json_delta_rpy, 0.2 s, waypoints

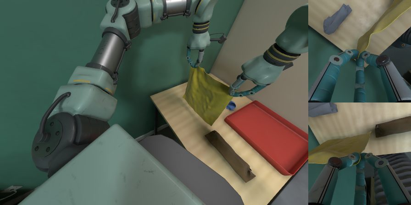R 510 -8 304, 10 14 -99, -91 -39 -15, 0, tips 0 -8 148, 5 5 148, -5 5 148. L 598 199 305, 9 -14 -99, -67 -74 5, 0, tips 0 6 148, 8 -6 149, -7 -3 148. Base. Camera 86 50 591, 49 41 -77, 64 -77 0

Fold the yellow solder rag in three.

{"right": {"position": {"x": 26.7, "y": -13.7, "z": -5.3}, "rotation": {"roll": -0.5, "pitch": -1.0, "yaw": -1.0}, "grip": 0.02, "thumb": {"thumb_x": 0.0, "thumb_y": 13.6, "thumb_z": -6.9}, "index": {"index_x": -15.5, "index_y": -10.5, "index_z": -10.8}, "middle": {"middle_x": 14.9, "middle_y": -10.4, "middle_z": -10.6}}, "left": {"position": {"x": 28.9, "y": -10.9, "z": -6.4}, "rotation": {"roll": -0.3, "pitch": -2.0, "yaw": 3.0}, "grip": 0.01, "thumb": {"thumb_x": 0.0, "thumb_y": -12.4, "thumb_z": -6.6}, "index": {"index_x": -16.8, "index_y": 11.0, "index_z": -10.9}, "middle": {"middle_x": 15.8, "middle_y": 7.9, "middle_z": -9.8}}}
